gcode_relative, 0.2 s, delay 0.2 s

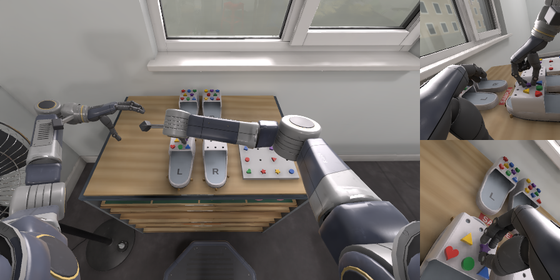R 526 100 98, 1 -1 -100, 100 0 1, 11, tips 15 32 125, 24 58 126, 6 59 125, -10 41 62, -22 39 56. L 543 298 156, -8 -65 -76, -52 68 -53, 96, tips 15 23 117, 21 -116 118, 4 -117 119, -12 -117 115, -28 -114 95. Base. Head 0 52. Camera 109 2 623, 61 0 -79, 0 -100 0

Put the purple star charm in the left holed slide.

T1 G91 G1 X0.0 Y0.0 Z0.0 A0.0 B0.0 C0.0 S15.2
T1 M100 (thumb) -0.1 -3.5 0.1
T1 M100 (index) 0.1 4.0 0.0
T1 M100 (middle) 0.1 4.1 0.2
T2 G91 G1 X0.0 Y0.0 Z0.0 A0.0 B0.0 C0.0 S95.6
